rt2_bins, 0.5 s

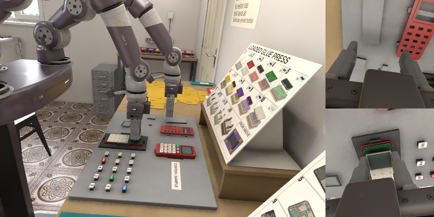R 417 -18 899, 0 0 -100, 1 -100 0, 41. L 532 162 915, 1 -1 -100, 0 -100 1, 76. Base. Camera 503 -679 1274, 0 92 -39, 100 3 7

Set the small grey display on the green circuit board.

0 127 129 127 128 128 127 154 128 128 128 128 128 128 48 128 128 128
